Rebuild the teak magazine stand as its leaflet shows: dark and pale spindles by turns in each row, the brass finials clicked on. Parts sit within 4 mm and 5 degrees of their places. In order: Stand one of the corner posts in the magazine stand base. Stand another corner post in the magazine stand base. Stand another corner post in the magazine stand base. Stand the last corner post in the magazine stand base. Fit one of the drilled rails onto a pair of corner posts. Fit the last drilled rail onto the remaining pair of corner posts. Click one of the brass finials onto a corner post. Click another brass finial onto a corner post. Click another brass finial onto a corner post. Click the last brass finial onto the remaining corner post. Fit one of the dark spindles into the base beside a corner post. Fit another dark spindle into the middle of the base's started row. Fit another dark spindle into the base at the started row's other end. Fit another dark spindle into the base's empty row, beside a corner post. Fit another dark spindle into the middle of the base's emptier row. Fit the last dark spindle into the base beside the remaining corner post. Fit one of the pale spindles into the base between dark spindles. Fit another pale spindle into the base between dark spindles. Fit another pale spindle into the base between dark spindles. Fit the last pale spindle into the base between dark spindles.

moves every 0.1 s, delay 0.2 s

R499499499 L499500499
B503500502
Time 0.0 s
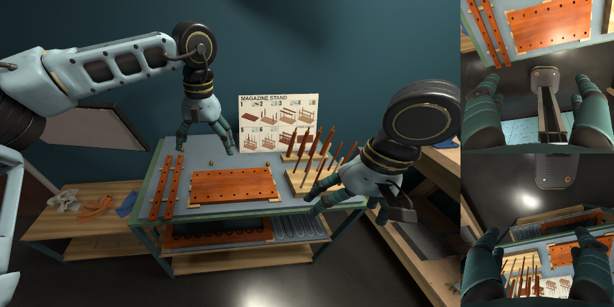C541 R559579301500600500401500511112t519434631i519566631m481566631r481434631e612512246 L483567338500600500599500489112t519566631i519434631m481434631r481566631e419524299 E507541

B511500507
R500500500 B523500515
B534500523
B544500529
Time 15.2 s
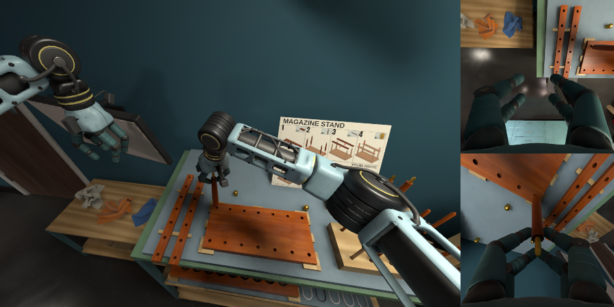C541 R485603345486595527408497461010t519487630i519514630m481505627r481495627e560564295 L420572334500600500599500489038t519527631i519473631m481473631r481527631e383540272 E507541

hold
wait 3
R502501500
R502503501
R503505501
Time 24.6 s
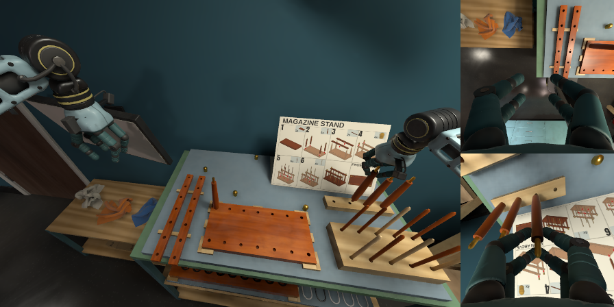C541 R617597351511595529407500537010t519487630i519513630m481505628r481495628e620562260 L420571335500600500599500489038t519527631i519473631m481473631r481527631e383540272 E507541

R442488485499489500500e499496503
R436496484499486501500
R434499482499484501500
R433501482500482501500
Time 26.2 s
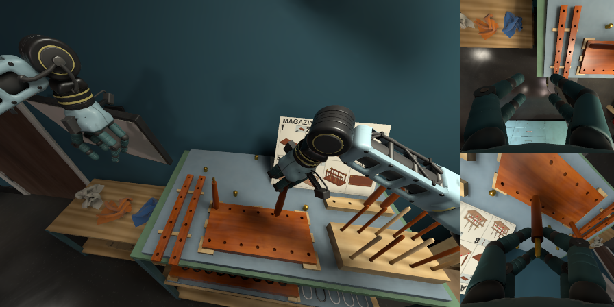C541 R533592329486595527410499456010t519487630i519513630m481505628r481495628e606565278 L420571335500600500599500488038t519527631i519473631m481473631r481527631e383540272 E507541

R435500480500480501500
R435500480500482501500
R435500480499483501500
R436501481500484502500
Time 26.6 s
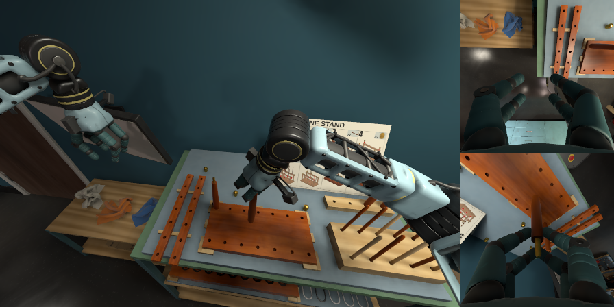C541 R510592322480595522424499435010t519487630i519513630m481505628r481495628e593565287 L420571335500600500599500488038t519527631i519473631m481473631r481527631e383540272 E507541

R439504482500486502500
R449512484500490502500
R461521488500494501500
R476524492
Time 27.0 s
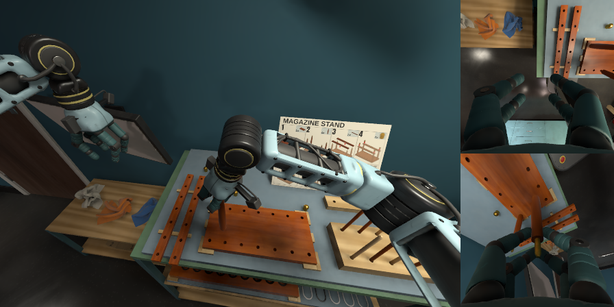C541 R486594315475595517438498422010t519487630i519513630m481505628r481495628e572565294 L420571335500600500599500488038t519527631i519473631m481473631r481527631e384540272 E507541

R489523496
R497516498t500519491i500466478
R501510499
hold
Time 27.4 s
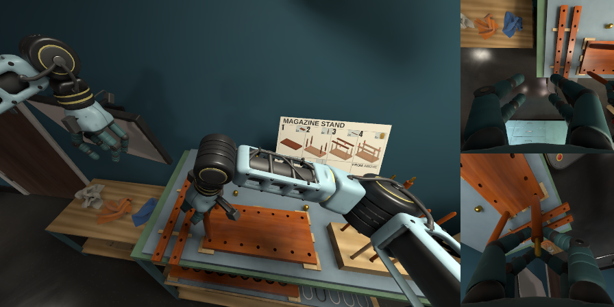C541 R480602313474595516440498420010t519487630i519513630m481505628r481495628e568568294 L420571335500600500599500488038t519527631i519473631m481473631r481527631e384540272 E507541

R501502499
hold
hold
hold
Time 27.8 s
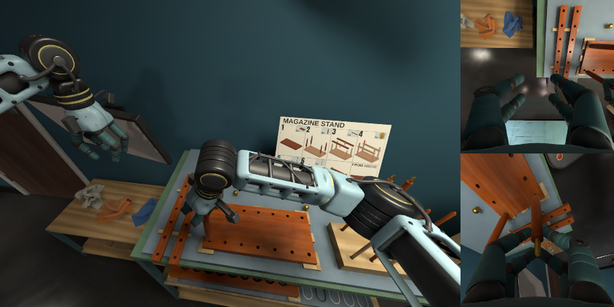C541 R480603313474595516440497420010t519487630i519513630m481505628r481495628e568569294 L420571335500600500599500488038t519527631i519473631m481473631r481527631e383540272 E507541

hold
hold
hold
R502499498
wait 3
R501500499
R500501500
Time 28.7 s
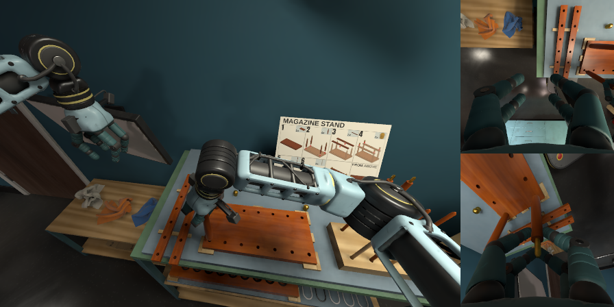C541 R480603313474595517440497420010t519487630i519513630m481505628r481495628e568569294 L420571335500600500599500488038t519527631i519473631m481473631r481527631e383540272 E507541

R499503500
R499505500
R500506500
R500506500
R501506499
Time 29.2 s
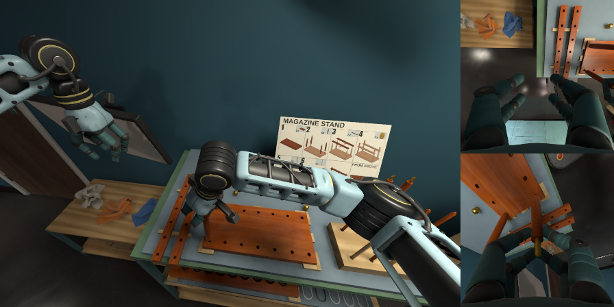C541 R479604313474595516440497420010t519487630i519513630m481505628r481495628e568570294 L420571335500600500599500489038t519527631i519473631m481473631r481527631e383540272 E507541

R501506498
R502506498501499501500
R502506498
R503506498501500501500
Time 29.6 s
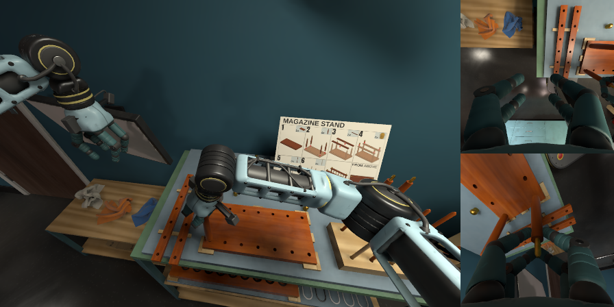C541 R479607313474595517440497420010t519487630i519513630m481505628r481495628e568571294 L420571335500600500599500488038t519527631i519473631m481473631r481527631e383540272 E507541

R503506497
R502505498501500501500t500514494i500472484m500481489r500518489
R501503498t500505498i500490496m500493497r500507497
Rt500499500i500501500m500501500r500499500
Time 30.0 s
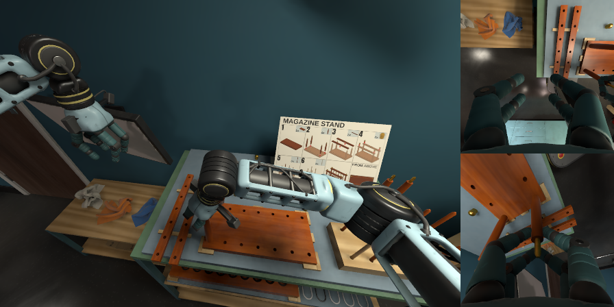C541 R480609313473595517440497420010t519487630i519513630m481505628r481495628e569572293 L420571335500600500599500488038t519527631i519473631m481473631r481527631e383540272 E507541

Rt500497500i500503500m500503500r500497500
Rt500496500i500505500m500505500r500495500
Rt500493500i500506500m500510501r500489501
Rt500494501m500511502r500489502
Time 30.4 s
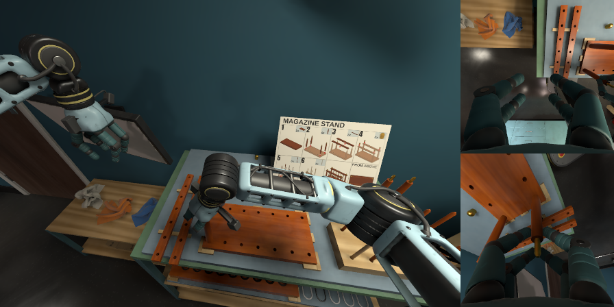C541 R480610313472594518440498420016t519484630i519516631m481508628r481493628e570572293 L420571335500600500599500489038t519527631i519473631m481473631r481527631e383540272 E507541

Rt500497501m500510502r500490502
Rt500500501m500507502r500494502
Rr500496501
hold
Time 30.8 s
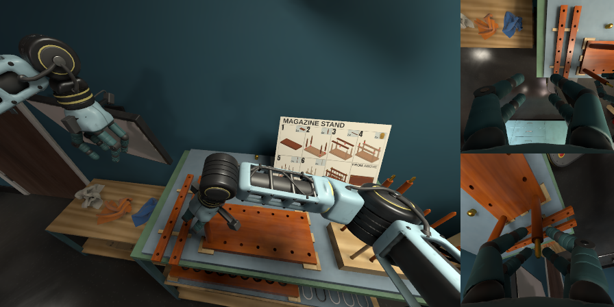C541 R480610313472594518440498420027t519478631i519521631m481518630r481482630e570572293 L420571335500600500599500489038t519527631i519473631m481473631r481527631e383540272 E507541

hold
hold
R501491499
R501480499
R502462499
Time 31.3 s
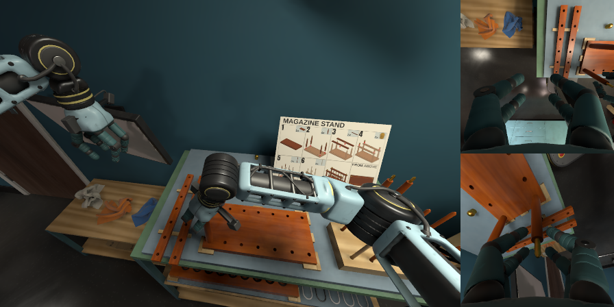C541 R480610313472594518440498420026t519479631i519521631m481521631r481479631e570572293 L420571335500600500599500488038t519527631i519473631m481473631r481527631e383540272 E507541

R504448499
R511439501
R521439503500501500500
R535447507500503500500
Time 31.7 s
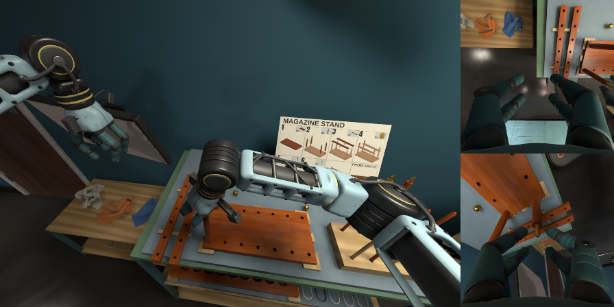C541 R481596313472594518440498420026t519479631i519521631m481521631r481479631e569565295 L420571335500600500599500488038t519527631i519473631m481473631r481527631e383540272 E507541

R547457510499506499500
R558472512499510499500
R564484514499512498500e544493487
R566494514499514498500e552489481
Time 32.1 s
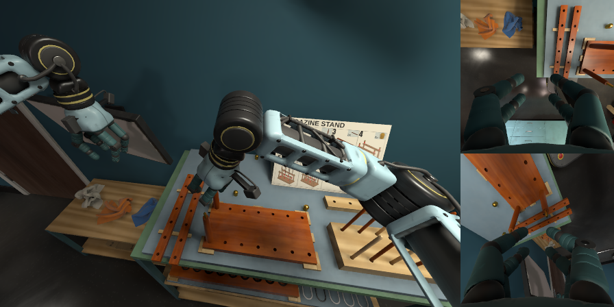C541 R492579316473594519437498422026t519479631i519521631m481521631r481479631e578559294 L420571335500600500599500488038t519527631i519473631m481473631r481527631e384540272 E507541

R567498515499516498500e550490478
R568500514499517498500e547494475
R568501514499518498500e540500475
R568501514498519498500e536500474
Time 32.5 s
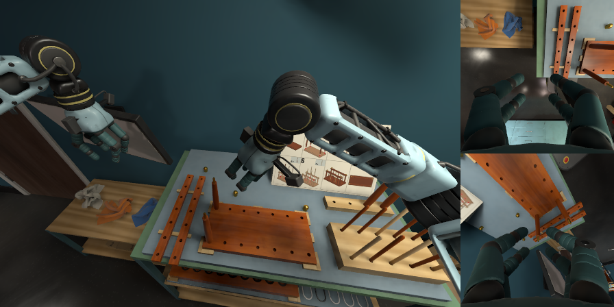C541 R514577321478595522425498434026t519479631i519521631m481521631r481479631e595557287 L420572335500600500599500488038t519527631i519473631m481473631r481527631e383540272 E507541

R567502514498520498500e532501474
R567501515498521498500e529499474
R567502514498521498500
R568501514498521498500
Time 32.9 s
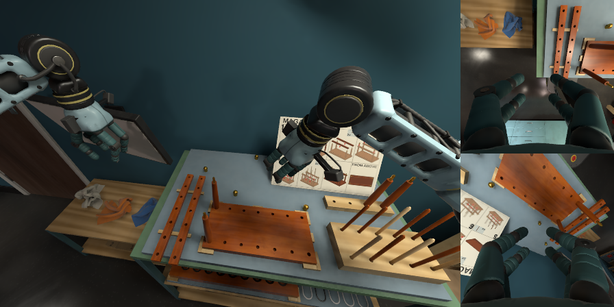C541 R537577327484596525412498453026t519479631i519521631m481521631r481479631e607557278 L420571335500600500599500488038t519527631i519473631m481473631r481527631e383540272 E507541

R568501514498521498500
R568501514499522499500
R567502514499522499500
R567502513498521499500
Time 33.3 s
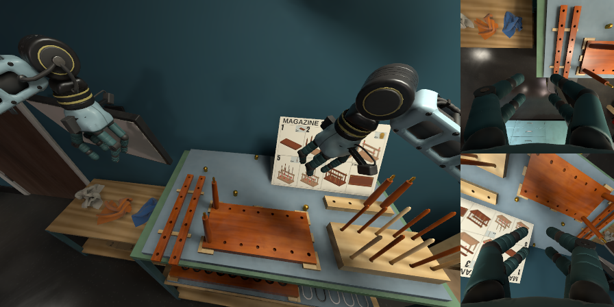C541 R560577333492596525403498476026t519479631i519521631m481521631r481479631e615557269 L420571335500600500599500489038t519527631i519473631m481473631r481527631e383540272 E507541

R567502513498520498500
R567501513498520498500
R567501513499519499500
R567501513499518499500e503494496
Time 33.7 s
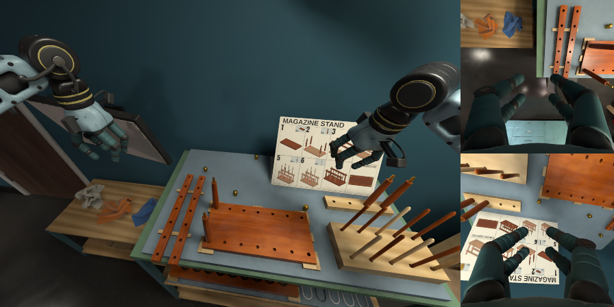C541 R583578338499597524400498500026t519479631i519521631m481521631r481479631e619556264 L420571335500600500599500489038t519527631i519473631m481473631r481527631e383540272 E507541

R567502513499517499500
R567503513499516499500
R567505513499515499500
R564514512499513499500
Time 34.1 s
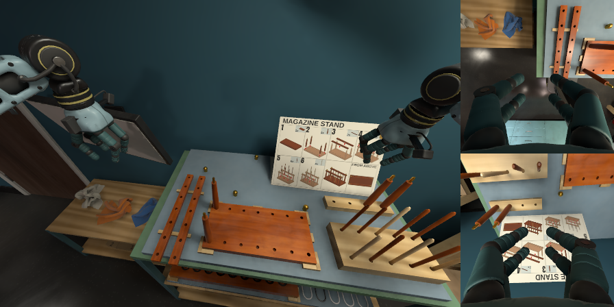C541 R606578344503598521402499521026t519479631i519521631m481521631r481479631e619555263 L420571335500600500599500488038t519527631i519473631m481473631r481527631e383540272 E507541

R558525511500511498500
R546541508500507498500
R533552506
R518559503
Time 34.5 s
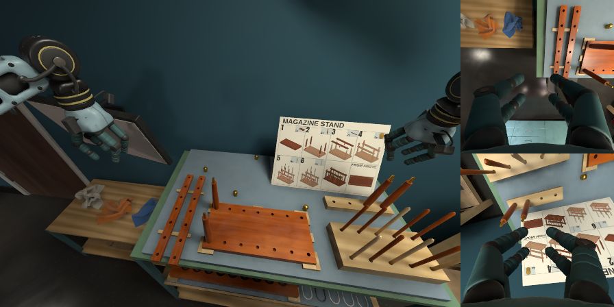C541 R628584348506598519407499536026t519479631i519521631m481521631r481479631e618555265 L420571335500600500599500488038t519527631i519473631m481473631r481527631e383540272 E507541

R508557500
R502545499
R500531499
R499518499
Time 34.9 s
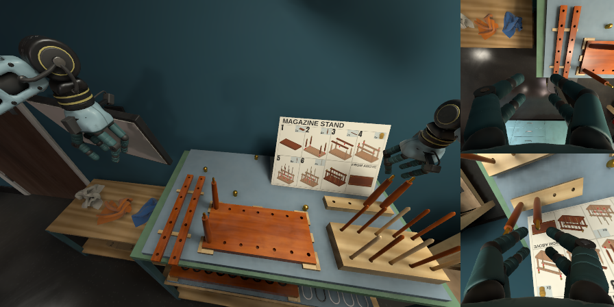C541 R634603350507598519407500537026t519479631i519521631m481521631r481479631e618562264 L420571335500600500599500488038t519527631i519473631m481473631r481527631e383540271 E507541

R499510499
R499505499
hold
hold
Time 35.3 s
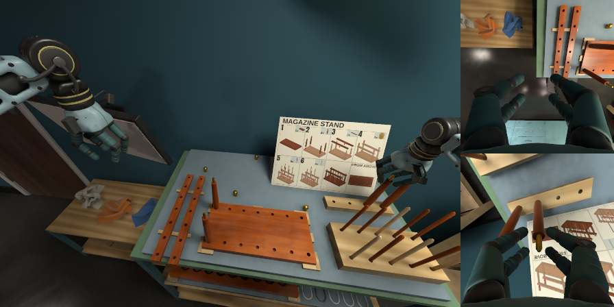C541 R634610350508598519407500537026t519479631i519521631m481521631r481479631e618564264 L420571335500600500599500489038t519527631i519473631m481473631r481527631e383540272 E507541

hold
hold
hold
R499499499
R498499499
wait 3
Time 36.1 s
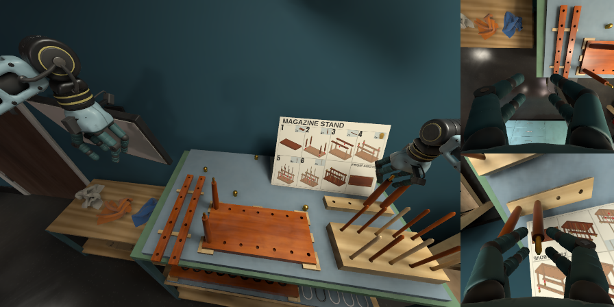C541 R634610350508598519407500537026t519479631i519521631m481521631r481479631e618564264 L420571335500600500599500489038t519527631i519473631m481473631r481527631e383540272 E507541

Rt500505500i500495500m500495500r500505500
R499499499i500490500r500510500
Rt500505500m500495500
Rt500505500i500496500m500495500r500504500
Rt500501500i500501500m500495500r500503500
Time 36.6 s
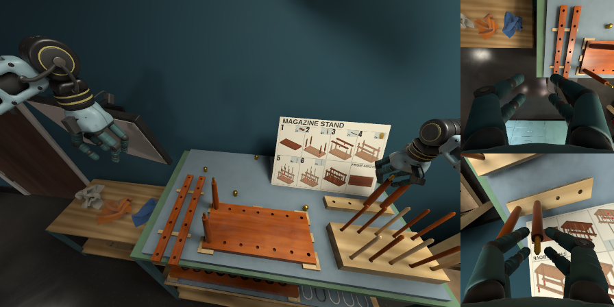C541 R634610350508598519407500537017t519483631i519516631m481517631r481484631e618564264 L420571335500600500599500488038t519527631i519473631m481473631r481527631e383540272 E507541

Rt500505498i500493497m500494498r500505498
Rt500512494i500478490m500483491r500518491
Rt500520490i500467482m500473484r500528483
Rt500521489i500466480m500474483r500527483
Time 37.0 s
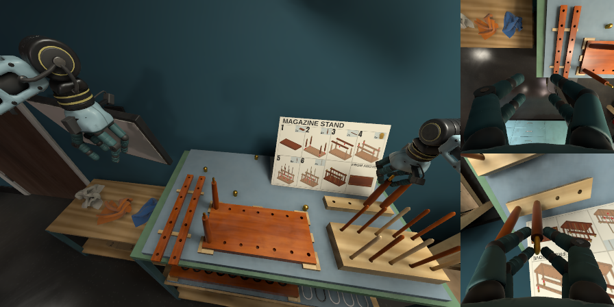C541 R634610350508598519407500537013t519485631i519515631m481512630r481490630e618564264 L420571335500600500599500488038t519527631i519473631m481473631r481527631e383540272 E507541

R500498499t500522489m500477485r500523485
R500492499m500477486
R499484499
R497470498
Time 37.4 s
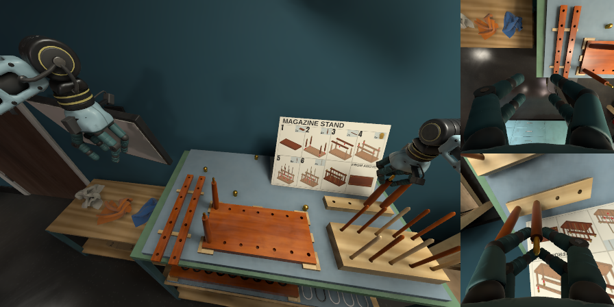C541 R634610350508598519407500537010t519486630i519513631m481506627r481496627e618564264 L420571335500600500599500488038t519527631i519473631m481473631r481527631e383540272 E507541

R493459497
R482457496500498500500
R469465495500495500500
R453479494500490500500
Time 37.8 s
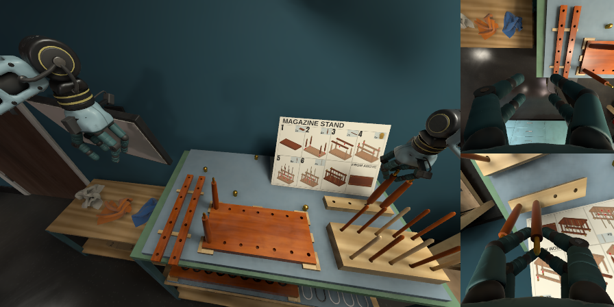C541 R633600350508598520407500537010t519486630i519513631m481506628r481496627e618560264 L420571334500600500599500489038t519527631i519473631m481473631r481527631e383540272 E507541

R442491493500485501500
R435500491499480501500e501503498
R434503490499478501500e501502497
R437504486499476501500e501503497
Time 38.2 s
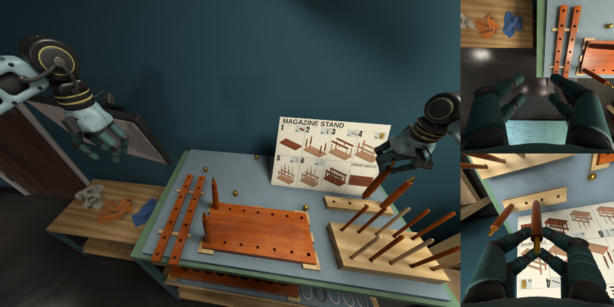C541 R617593348506598521403500525010t519486630i519513631m481506628r481496627e619560262 L420571335500600500599500489038t519527631i519473631m481473631r481527631e383540272 E507541

R440504483500476502500
R444504478499476502500
R448504474499476502500
R451504469499476502500
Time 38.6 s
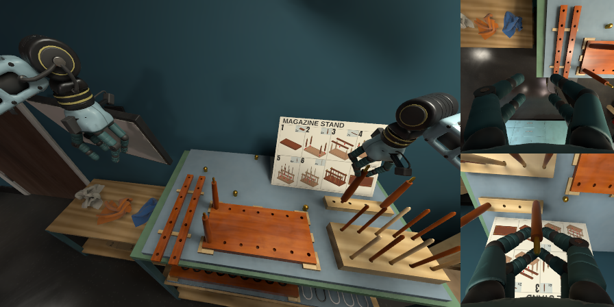C541 R595594343500598521400500498010t519486630i519513631m481506628r481496627e620561261 L420571335500600500599500489038t519527631i519473631m481473631r481527631e383540272 E507541

R453504464500476502500
R456504458499476502500
R459504452499476501500
R461505447499477501500
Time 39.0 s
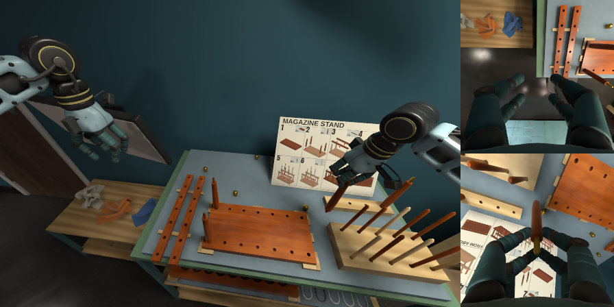C541 R579595332493598521404499470010t519486630i519513631m481506628r481496627e621563257 L420571335500600500599500489038t519527631i519473631m481473631r481527631e383540272 E507541

R463505445499478501500
R467507448498482501500
R473510455498486501500
R481514469
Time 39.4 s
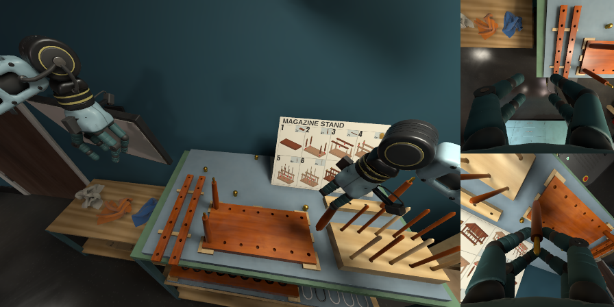C541 R565597315488598518416500446010t519486630i519513631m481506628r481496627e624562251 L420571335500600500599500489038t519527631i519473631m481473631r481527631e383540272 E507541

R489516482499496501500
R495514491
R499509496
R500504498t500521490i500467479
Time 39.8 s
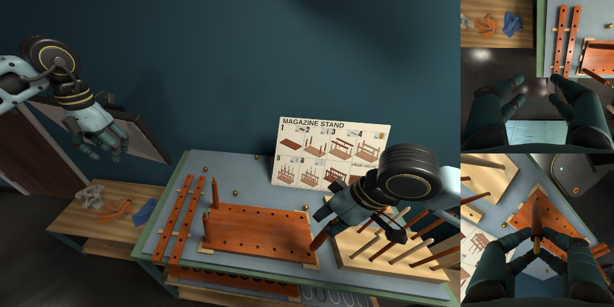C541 R559602305486598516421499439010t519486630i519513631m481506628r481496627e625563249 L420571335500600500599500489038t519527631i519473631m481473631r481527631e383540272 E507541

hold
hold
hold
R500501499
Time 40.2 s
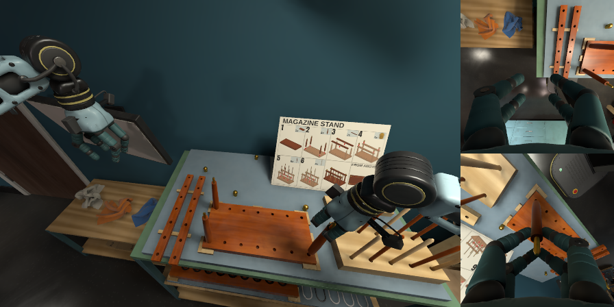C541 R559603304486598515421498438010t519486630i519513630m481506628r481496627e625563248 L420571335500600500599500488038t519527631i519473631m481473631r481527631e383540272 E507541

R501503499
R501505499
R501506498
R500506498
R500506498
